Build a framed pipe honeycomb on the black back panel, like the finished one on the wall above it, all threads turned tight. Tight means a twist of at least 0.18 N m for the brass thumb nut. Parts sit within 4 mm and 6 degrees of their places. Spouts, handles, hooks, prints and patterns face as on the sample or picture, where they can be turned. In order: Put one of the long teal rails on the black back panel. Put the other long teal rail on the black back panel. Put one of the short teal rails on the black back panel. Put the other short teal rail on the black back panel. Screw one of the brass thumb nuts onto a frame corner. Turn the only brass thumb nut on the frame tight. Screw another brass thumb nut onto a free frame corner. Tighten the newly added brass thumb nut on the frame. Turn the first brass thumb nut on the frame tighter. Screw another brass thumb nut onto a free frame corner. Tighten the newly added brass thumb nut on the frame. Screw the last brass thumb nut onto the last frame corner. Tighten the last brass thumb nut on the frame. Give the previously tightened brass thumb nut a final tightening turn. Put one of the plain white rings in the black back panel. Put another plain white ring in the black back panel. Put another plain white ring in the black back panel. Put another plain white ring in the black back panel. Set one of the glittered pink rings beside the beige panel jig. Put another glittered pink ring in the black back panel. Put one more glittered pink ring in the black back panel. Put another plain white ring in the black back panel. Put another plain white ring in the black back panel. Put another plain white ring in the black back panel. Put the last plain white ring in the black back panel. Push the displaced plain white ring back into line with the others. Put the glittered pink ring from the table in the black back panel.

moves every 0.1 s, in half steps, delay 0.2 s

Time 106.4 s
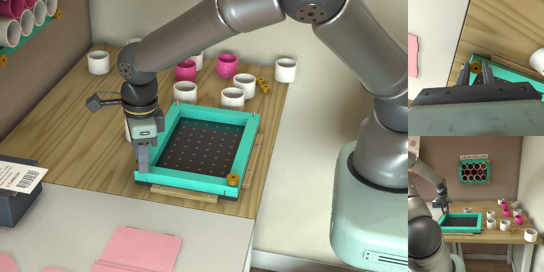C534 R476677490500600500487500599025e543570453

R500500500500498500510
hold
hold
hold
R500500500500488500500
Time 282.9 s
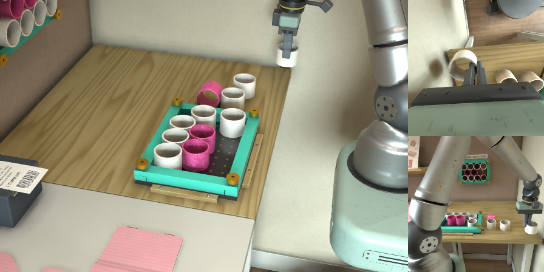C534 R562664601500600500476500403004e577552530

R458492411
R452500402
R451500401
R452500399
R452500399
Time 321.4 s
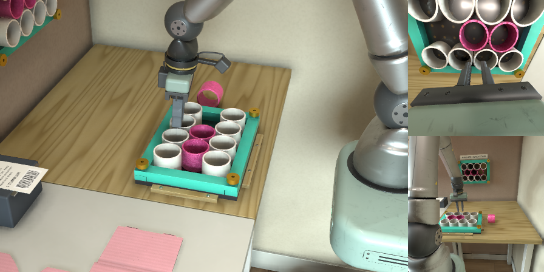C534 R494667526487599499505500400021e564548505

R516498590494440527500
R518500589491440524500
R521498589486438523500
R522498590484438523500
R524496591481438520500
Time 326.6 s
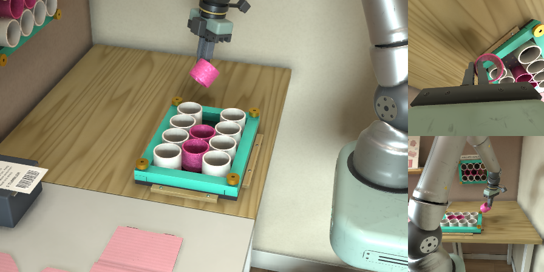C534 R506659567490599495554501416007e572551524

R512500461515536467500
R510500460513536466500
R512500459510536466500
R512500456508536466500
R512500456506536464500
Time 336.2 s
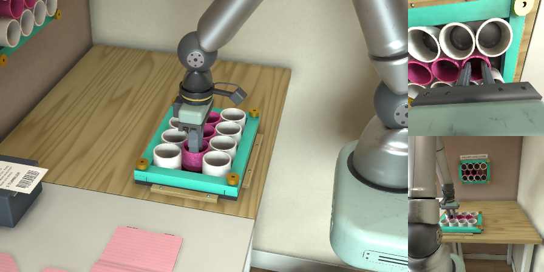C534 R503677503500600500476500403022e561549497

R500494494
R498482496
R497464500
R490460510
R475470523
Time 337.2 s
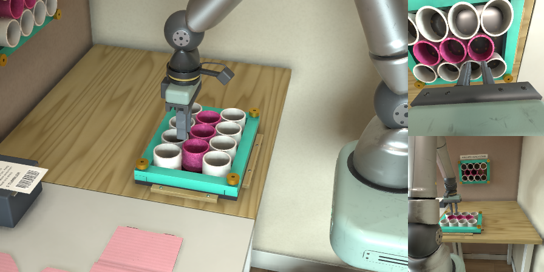C534 R493669511500600500476500403022e559550500

R496532504
R500524503
R502514504
R503506506
R503502506
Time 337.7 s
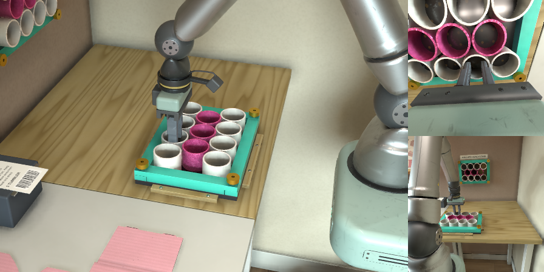C534 R492676513500600500476500403022e554553502

R502502504
hold
hold
hold
R500484500
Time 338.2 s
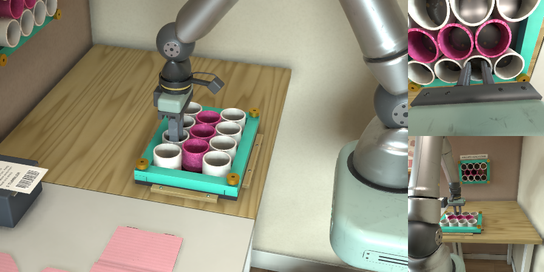C534 R492677514500600500476500403022e554553502

R501470501
R509460508
R517462519
R539476540
R557492559
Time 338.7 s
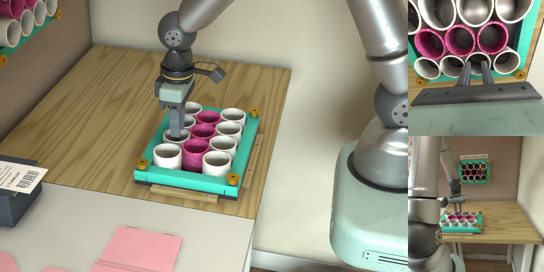C534 R495668517500600500476500403022e560550502

R563500565
R557502559
R542516543
R525530526
R512536511
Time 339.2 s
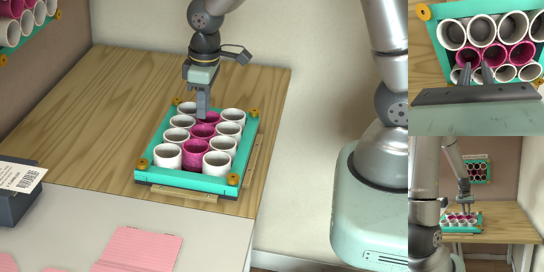C534 R509670532500600500476500403022e568547506

R503532503
R498520496
R498510493
R498504493
R498502493
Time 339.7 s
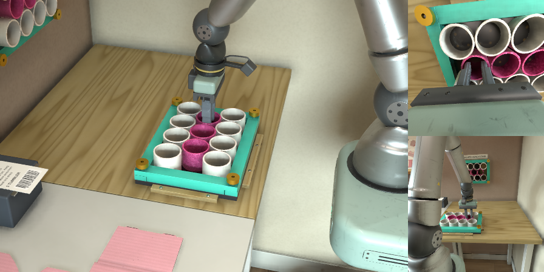C534 R510676532500600500476500403022e564549508

R498502496
hold
hold
hold
R500500500500500500493
hold
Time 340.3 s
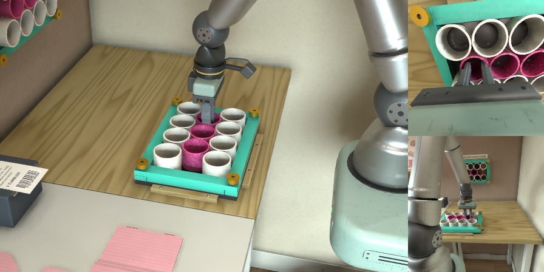C534 R510677531500600500476500403022e563549508

hold
hold
R500492500
R500482500
R501462499
R501438496
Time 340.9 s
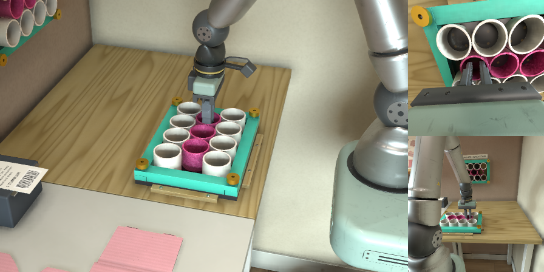C534 R510675531500600500476500403015e565549507

R501424482
R500422459
R501426446500500500540
R503432442500500500540
R502444449500500500540
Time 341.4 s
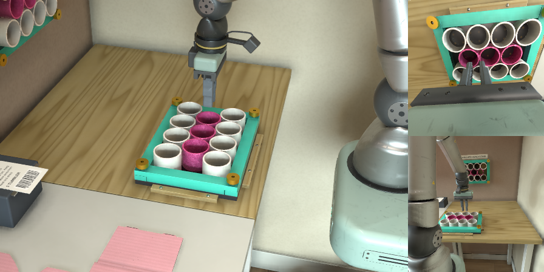C534 R510654522500600500476500403042e578543499

R502456458500500500540
R501468470499500499540
R499480480499500499515
R500490489
hold
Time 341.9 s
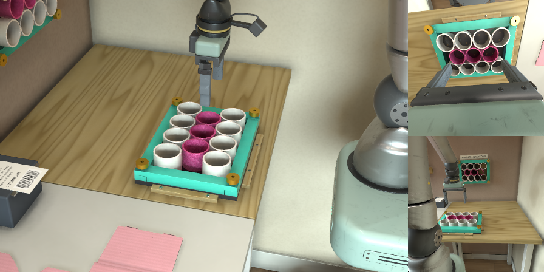C534 R510645513500600500476500403110e586541494

hold
hold
hold
hold
hold
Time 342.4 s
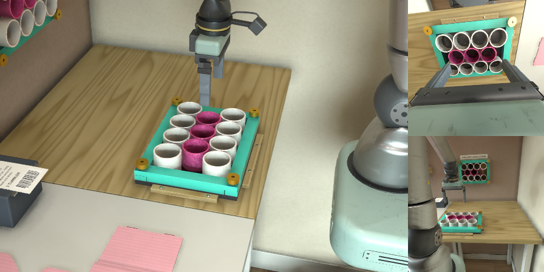C534 R510644512500600500476500403110e587541494

hold
hold
hold
hold
hold
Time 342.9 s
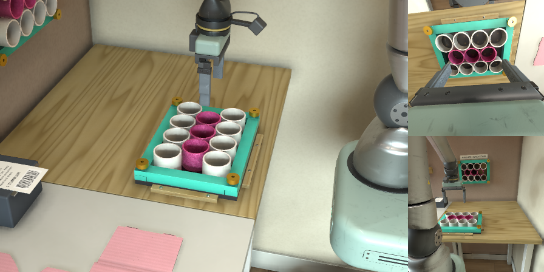C534 R510644512500600500476500403110e587541494

done
